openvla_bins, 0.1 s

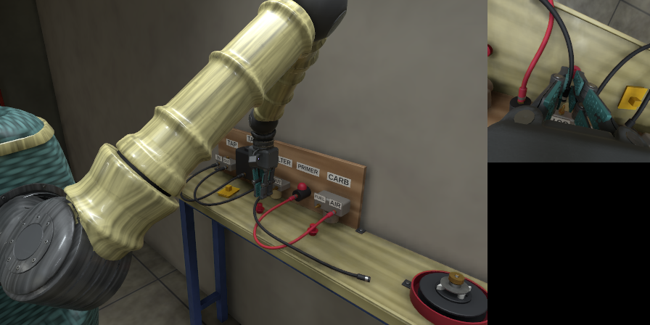R 62 90 1107, 2 94 35, -72 -23 66, 12. Camera 565, -2 -93 -36

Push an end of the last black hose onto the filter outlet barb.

128 129 129 129 130 129 1
